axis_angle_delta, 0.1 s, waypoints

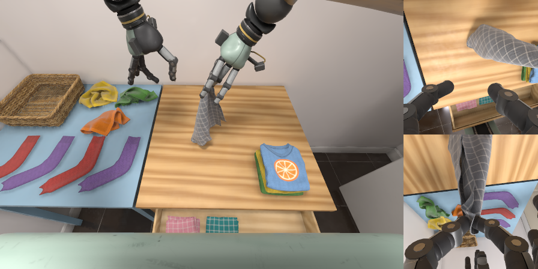R 560 -30 1126, 3 52 -86, -100 7 0, 0, tips 0 -9 146, 23 78 145, 0 7 148, -23 78 145. L 562 118 1136, -3 -26 -97, -18 -95 26, 40, tips 0 30 145, 23 -102 129, 0 -28 147, -23 -102 129. Base. Head 0 54. Camera 129 0 1444, 58 0 -82, 0 -100 0

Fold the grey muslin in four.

right position: -0.4 -0.3 0.7; rotation: -0.98 0.02 0.20 2.6; gripper: 0.0; thumb: 0.0 1.2 -0.5; index: 0.0 0.0 0.0; middle: 0.0 -1.8 -0.8; ring: 0.0 0.1 0.0
left position: -0.2 0.8 -0.7; rotation: -0.30 0.31 0.90 8.3; gripper: 4.0; thumb: 0.0 0.0 0.0; index: 0.0 0.1 0.1; middle: 0.0 0.0 0.0; ring: 0.0 0.0 0.0
base: 0.0 -0.1 0.0
head: 0.1 0.0
